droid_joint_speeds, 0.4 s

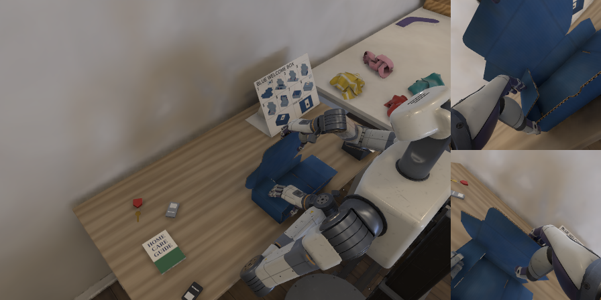R joints 47 22 -45 135 23 -115 53, 459 -72 280, 13 1 -99, 98 12 14, 55, tips 15 12 124, 21 82 126, 4 82 125, -12 82 122, -27 84 109. L joints 25 25 -83 132 -30 -105 67, 364 45 96, 33 15 -93, -94 10 -32, 89, tips 15 6 124, 21 -97 126, 4 -100 126, -12 -100 122, -28 -100 105. Torso joints 730. Base. Camera -38 720 1169, 52 -47 -72, -66 -75 1

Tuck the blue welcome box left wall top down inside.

[0.00, 0.00, 0.00, 0.00, 0.00, 0.00, 0.00, 0.43, 0.000, 0.000, 0.000, 0.000, 0.000, 0.000, 0.000, 0.000, 0.000, 0.000, 0.000, 0.000, 0.000, 0.000, 0.000, 0.00, 0.01, -0.13, -0.09, -0.27, 0.08, 0.05, 0.17, 0.000, -0.011, 0.001, 0.002, 0.004, 0.000, 0.000, 0.004, -0.001, 0.000, 0.010, 0.000, -0.001, 0.007, 0.001, 0.000, 0.000, 0.000, 0.000]
